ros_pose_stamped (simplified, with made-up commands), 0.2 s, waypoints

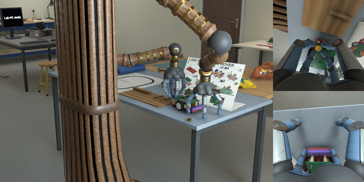R 499 -275 805, 0 0 -100, -66 75 0, 152, tips 0 -86 179, 86 0 179, 0 86 179, -86 0 179. L 475 -53 861, 0 0 -100, 48 88 0, 29, tips 0 24 179, 25 0 179, 0 -25 179, -25 0 179. Base. Camera -1030 -1512 1467, 61 74 -27, 77 -64 -1
right_pose: {position: {x: 0.4986, y: -0.2748, z: 0.8052}, orientation: {x: -0.351, y: 0.936, z: 0.001, w: 0.000}}
right_gripper: {position: 0.1521}
right_thumb: {thumb_x: 0.0000, thumb_y: -0.0861, thumb_z: 0.1789}
right_index: {index_x: 0.0857, index_y: 0.0000, index_z: 0.1789}
right_middle: {middle_x: 0.0000, middle_y: 0.0856, middle_z: 0.1790}
right_ring: {ring_x: -0.0857, ring_y: 0.0000, ring_z: 0.1789}
left_pose: {position: {x: 0.4751, y: -0.0529, z: 0.8613}, orientation: {x: 0.249, y: 0.968, z: 0.001, w: 0.001}}
left_gripper: {position: 0.0294}
left_thumb: {thumb_x: 0.0000, thumb_y: 0.0244, thumb_z: 0.1787}
left_index: {index_x: 0.0249, index_y: 0.0002, index_z: 0.1789}
left_middle: {middle_x: 0.0000, middle_y: -0.0246, middle_z: 0.1790}
left_ring: {ring_x: -0.0249, ring_y: -0.0002, ring_z: 0.1789}
base: {forward: 0.0000, left: 0.0000, turn_left: 0.000}

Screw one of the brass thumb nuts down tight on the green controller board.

right_gripper: {position: 0.1520}
right_thumb: {thumb_x: 0.0000, thumb_y: -0.0859, thumb_z: 0.1789}
right_index: {index_x: 0.0859, index_y: 0.0000, index_z: 0.1796}
right_middle: {middle_x: 0.0000, middle_y: 0.0853, middle_z: 0.1790}
right_ring: {ring_x: -0.0859, ring_y: 0.0000, ring_z: 0.1796}
left_pose: {position: {x: 0.4752, y: -0.0531, z: 0.8606}, orientation: {x: 0.056, y: 0.998, z: 0.001, w: 0.000}}
left_gripper: {position: 0.0302}
left_thumb: {thumb_x: 0.0000, thumb_y: 0.0248, thumb_z: 0.1793}
left_index: {index_x: 0.0251, index_y: 0.0002, index_z: 0.1790}
left_middle: {middle_x: 0.0000, middle_y: -0.0253, middle_z: 0.1796}
left_ring: {ring_x: -0.0254, ring_y: -0.0002, ring_z: 0.1781}
base: {forward: 0.0001, left: 0.0000, turn_left: 0.000}
